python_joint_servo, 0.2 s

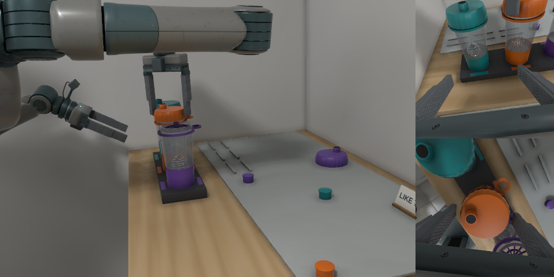R joints 82 56 -78 122 -91 97 74, 507 -289 206, 0 0 -100, -14 -99 0, 110. L joints 40 26 -65 125 29 -55 23, 528 -104 131, 43 -75 -50, -87 -50 0, 128. Torso joints 791. Base. Camera -540 -792 427, 90 34 -26, 33 -94 -7
right.servo_j([1.433, 0.981, -1.360, 2.131, -1.589, 1.693, 1.286])
right.gripper.move(0.110)
left.servo_j([0.696, 0.459, -1.132, 2.175, 0.514, -0.958, 0.405])
left.gripper.move(0.128)
torso.move(0.791)
base.move(0.000, 0.000, 0.000)

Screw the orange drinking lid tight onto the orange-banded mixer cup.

right.servo_j([1.439, 0.982, -1.358, 2.133, -1.581, 1.696, 0.676])
left.servo_j([0.699, 0.458, -1.131, 2.179, 0.515, -0.963, 0.406])
torso.move(0.789)
